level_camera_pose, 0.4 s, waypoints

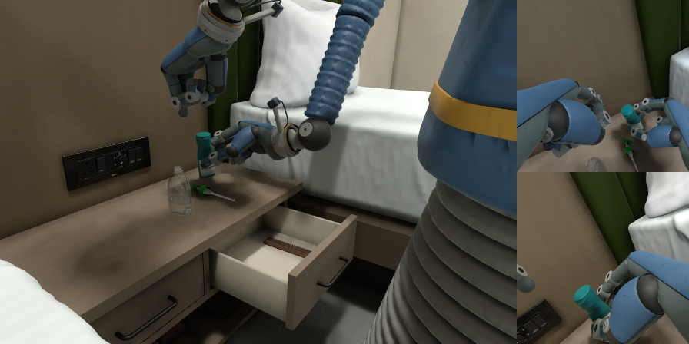R -134 302 969, -87 48 -6, -12 -9 99, 28, tips 27 47 198, 42 100 199, 11 101 199, -18 69 90. L -120 168 834, 6 99 12, 82 2 -58, 0, tips 55 -124 151, 50 -175 193, 9 -65 103, -18 -61 95. Camera 528, 0 34 94, 100 -1 0
R467576492413548494488491599028t500500500i500500500m500500500r500500500 L470542458506599512582502442000t500500500i500500500m500500500r500500500

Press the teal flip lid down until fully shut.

R473571486422562487463472589013t501512497i499494498m500494498 L459533442507599509582500442000
